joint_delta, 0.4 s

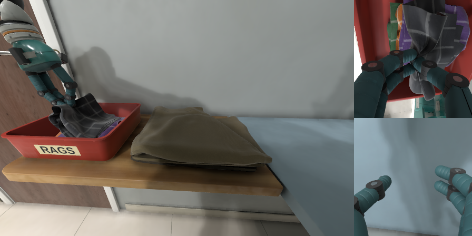R joints 108 80 -77 96 103 -91 0, 515 -311 158, -1 -1 -100, 77 64 -1, 59, tips 0 -39 146, 12 38 147, -12 38 147. L joints 111 132 -109 121 -71 63 -58, 306 478 72, 12 -21 -97, 46 -86 24, 0, tips 0 8 146, 12 -3 147, -12 -3 148. Torso joints 426. Base. Head 30 25. Camera 182 46 172, 78 45 -42, 50 -87 0

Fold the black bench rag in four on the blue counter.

R500500500500500500500501t500500500i500500500m500500500 L503499558516509549540500t500469480i500523487m500526485 B500500500
